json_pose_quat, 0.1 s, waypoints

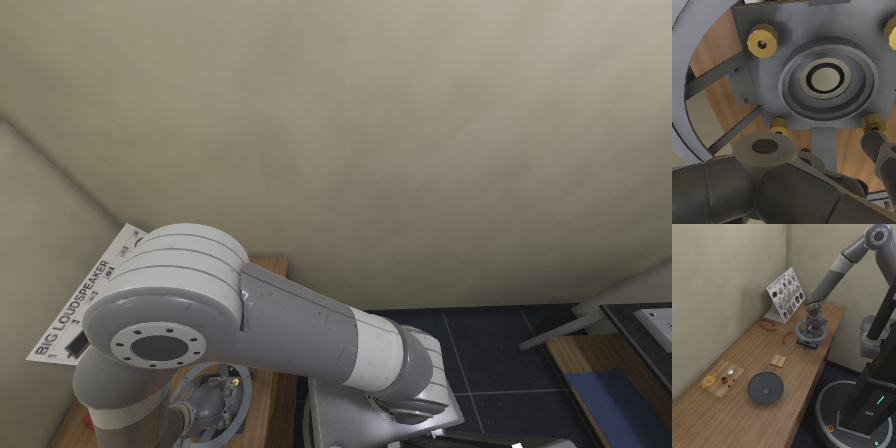R 149 420 88, 35 -17 -92, 33 94 -5, 20, tips 0 30 122, 30 -53 61, 0 73 182, -30 -55 58. Base. Camera 17 139 865, 64 -13 -75, -20 -98 0
{"arm": {"position": [0.149, 0.420, 0.088], "rotation": [0.189, 0.160, 0.967, -0.056], "gripper": 0.020, "thumb": [0.000, 0.030, 0.122], "index": [0.030, -0.053, 0.061], "middle": [0.000, 0.073, 0.182], "ring": [-0.030, -0.055, 0.058]}, "base": [0.000, 0.000, 0.000]}

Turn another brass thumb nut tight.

{"arm": {"position": [0.131, 0.438, 0.081], "rotation": [0.192, 0.160, 0.966, -0.063], "gripper": 0.017, "thumb": [0.000, 0.030, 0.124], "index": [0.030, -0.053, 0.059], "middle": [0.000, 0.071, 0.182], "ring": [-0.030, -0.054, 0.057]}}
